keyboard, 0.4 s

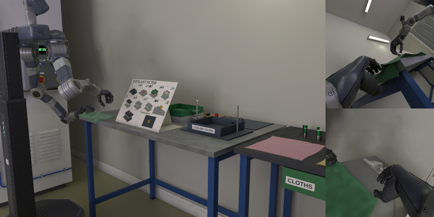R -392 308 2004, 15 90 41, 48 -42 77, 25, tips 15 27 124, 21 67 125, 4 67 125, -13 67 121, -27 69 110. L -542 419 2176, 89 29 -35, -27 96 11, 47, tips 15 -16 125, 21 -78 125, 4 -78 125, -13 -78 121, -27 -80 110. Base. Camera 1270, 0 17 99, 100 1 0

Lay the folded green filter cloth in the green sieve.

R> x1 L> a5 r8
